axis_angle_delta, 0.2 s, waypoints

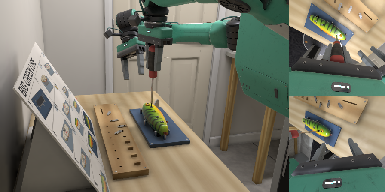R 513 -240 111, 0 49 -87, 50 -75 -43, 70. L 484 -98 176, 0 -1 -100, 38 -93 0, 29. Base. Camera 747 725 387, -26 -90 -34, -96 27 3

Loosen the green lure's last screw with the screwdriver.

right position: 0.0 0.1 0.0; rotation: 0.37 0.87 -0.33 0.2
left position: 0.0 0.0 -0.2; rotation: 0.02 0.00 1.00 28.4; gripper: 1.9
base: 0.0 0.1 0.0
